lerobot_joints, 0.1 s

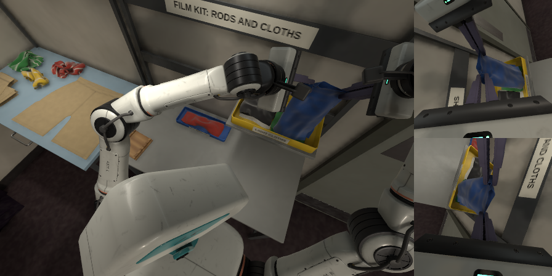R joints 142 26 -90 41 106 -105 -82, 547 -256 597, 54 19 -82, 80 18 57, 3. L joints 149 0 -103 60 -60 56 -29, 524 -155 605, 69 -53 -50, -65 -15 -75, 11. Torso joints 328. Base. Camera 79 -79 973, 44 22 -87, 44 -90 -1
{"right_j1.pos": 141.9, "right_j2.pos": 26.3, "right_j3.pos": -90.1, "right_j4.pos": 40.7, "right_j5.pos": 105.9, "right_j6.pos": -105.0, "right_j7.pos": -82.5, "right_grip.pos": 2, "left_j1.pos": 149.1, "left_j2.pos": 0.3, "left_j3.pos": -102.5, "left_j4.pos": 59.8, "left_j5.pos": -59.8, "left_j6.pos": 55.5, "left_j7.pos": -29.2, "left_grip.pos": 9, "t1.pos": 327.6, "forward.pos": 0.0, "left.pos": 0.0, "turn_left.pos": 0.0}

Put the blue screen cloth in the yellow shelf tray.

{"right_j1.pos": 140.9, "right_j2.pos": 25.4, "right_j3.pos": -90.1, "right_j4.pos": 39.0, "right_j5.pos": 105.4, "right_j6.pos": -104.3, "right_j7.pos": -83.7, "right_grip.pos": 0, "left_j1.pos": 147.9, "left_j2.pos": -0.2, "left_j3.pos": -102.6, "left_j4.pos": 58.2, "left_j5.pos": -60.0, "left_j6.pos": 55.4, "left_j7.pos": -30.4, "left_grip.pos": 4, "t1.pos": 327.6, "forward.pos": -0.1, "left.pos": 0.0, "turn_left.pos": 0.0}
